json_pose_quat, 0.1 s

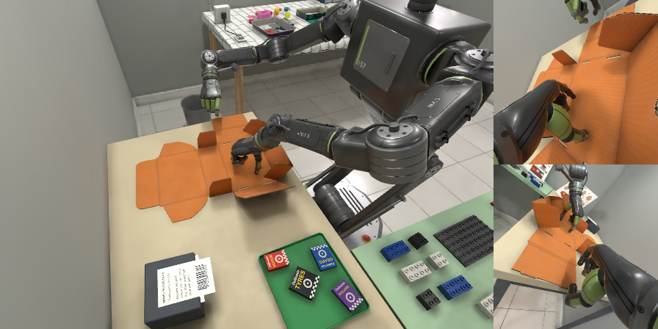R 515 -277 808, 7 34 -94, 21 92 34, 26, tips 16 19 106, 17 76 108, 6 44 74, -10 40 66, -21 39 59. L 495 7 796, 9 7 -99, -66 75 -1, 49, tips 12 -2 124, 15 -89 124, 6 -44 75, -10 -40 66, -21 -39 60. Base. Camera 683 554 1415, -23 -65 -73, -94 33 1
{"right": {"position": [0.515, -0.277, 0.808], "rotation": [0.016, 0.109, 0.979, 0.173], "gripper": 0.026, "thumb": [0.016, 0.019, 0.106], "index": [0.017, 0.076, 0.108], "middle": [0.006, 0.044, 0.074], "ring": [-0.010, 0.040, 0.066], "little": [-0.021, 0.039, 0.059]}, "left": {"position": [0.495, 0.007, 0.796], "rotation": [0.052, -0.353, 0.934, 0.016], "gripper": 0.049, "thumb": [0.012, -0.002, 0.124], "index": [0.015, -0.089, 0.124], "middle": [0.006, -0.044, 0.075], "ring": [-0.010, -0.040, 0.066], "little": [-0.021, -0.039, 0.060]}, "base": [0.000, 0.000, 0.000]}

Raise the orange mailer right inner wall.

{"right": {"position": [0.516, -0.278, 0.804], "rotation": [0.018, 0.109, 0.979, 0.170], "gripper": 0.025, "thumb": [0.016, 0.018, 0.107], "index": [0.017, 0.075, 0.108], "little": [-0.021, 0.039, 0.060]}, "left": {"position": [0.494, 0.011, 0.778], "rotation": [0.049, -0.352, 0.934, 0.019], "gripper": 0.035, "thumb": [0.014, -0.016, 0.123], "index": [0.017, -0.082, 0.125]}}
